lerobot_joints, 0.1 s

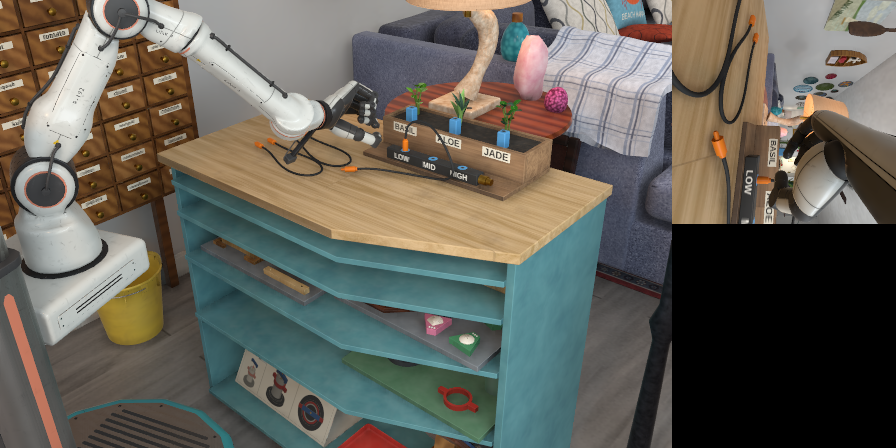R joints 42 27 109 -30 -45 -18, 683 -448 95, 52 -69 -51, 85 45 26, 12, tips 25 43 155, 25 91 157, 9 61 105, -14 57 94, -30 55 84. Torso joints 466. Camera -820 -1060 738, 78 39 -48, 42 -91 -5
{"j1.pos": 42.2, "j2.pos": 27.2, "j3.pos": 109.1, "j4.pos": -30.4, "j5.pos": -44.6, "j6.pos": -18.0, "grip.pos": 9, "thumb_x.pos": 24.7, "thumb_y.pos": 42.9, "thumb_z.pos": 154.6, "index_x.pos": 24.7, "index_y.pos": 91.0, "index_z.pos": 157.1, "middle_x.pos": 8.8, "middle_y.pos": 61.3, "middle_z.pos": 105.3, "ring_x.pos": -14.3, "ring_y.pos": 57.3, "ring_z.pos": 93.6, "little_x.pos": -30.1, "little_y.pos": 55.2, "little_z.pos": 84.4, "t1.pos": 465.6}

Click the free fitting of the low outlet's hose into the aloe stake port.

{"j1.pos": 45.2, "j2.pos": 26.3, "j3.pos": 108.7, "j4.pos": -40.1, "j5.pos": -47.9, "j6.pos": -0.4, "grip.pos": 9, "thumb_x.pos": 24.8, "thumb_y.pos": 42.8, "thumb_z.pos": 154.6, "index_x.pos": 24.7, "index_y.pos": 90.7, "index_z.pos": 157.0, "middle_x.pos": 8.8, "middle_y.pos": 61.5, "middle_z.pos": 105.6, "ring_x.pos": -14.4, "ring_y.pos": 57.6, "ring_z.pos": 93.5, "little_x.pos": -29.7, "little_y.pos": 55.1, "little_z.pos": 84.5, "t1.pos": 465.6}
